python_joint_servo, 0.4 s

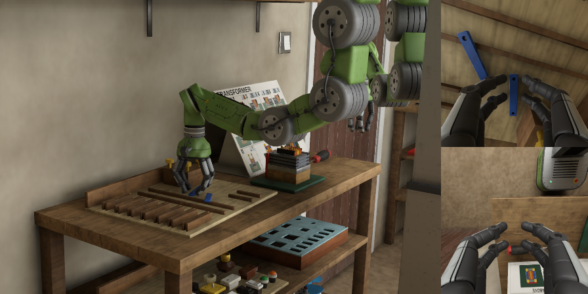R joints 51 -23 85 51 60 -148 -81, 332 -504 135, 0 0 -100, 0 100 0, 22, tips 18 -19 147, 18 19 147, -18 19 147, -18 -19 146. L joints -6 2 47 53 45 -127 -111, 542 148 27, 0 1 -100, 95 31 0, 24, tips 19 20 147, 18 -20 147, -18 -20 147, -18 20 147. Torso joints 769. Base. Camera -513 1476 536, 57 -79 -22, -81 -59 2
right.servo_j([0.884, -0.403, 1.482, 0.886, 1.044, -2.577, -1.408])
right.gripper.move(0.022)
right.move_thumb(0.018, -0.019, 0.147)
right.move_index(0.018, 0.019, 0.147)
right.move_middle(-0.018, 0.019, 0.147)
right.move_ring(-0.018, -0.019, 0.146)
left.servo_j([-0.108, 0.036, 0.818, 0.919, 0.779, -2.212, -1.939])
left.gripper.move(0.024)
left.move_thumb(0.019, 0.020, 0.147)
left.move_index(0.018, -0.020, 0.147)
left.move_middle(-0.018, -0.020, 0.147)
left.move_ring(-0.018, 0.020, 0.147)
torso.move(0.769)
base.move(0.000, 0.000, 0.000)

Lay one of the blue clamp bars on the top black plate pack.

right.gripper.move(0.023)
right.move_thumb(0.018, -0.020, 0.146)
right.move_index(0.018, 0.020, 0.147)
right.move_ring(-0.018, -0.019, 0.147)
left.servo_j([-0.108, 0.038, 0.807, 0.919, 0.769, -2.198, -1.948])
left.gripper.move(0.022)
left.move_thumb(0.019, 0.018, 0.147)
left.move_index(0.018, -0.018, 0.147)
left.move_middle(-0.018, -0.019, 0.147)
left.move_ring(-0.018, 0.019, 0.147)
